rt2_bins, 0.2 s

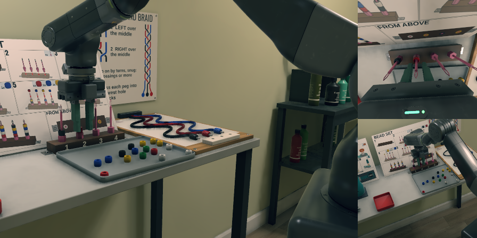R 738 -84 60, 0 0 -100, -27 -96 0, 25. Camera 96 579 272, 47 -86 -20, -88 -48 3

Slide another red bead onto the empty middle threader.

0 96 126 131 128 128 128 198
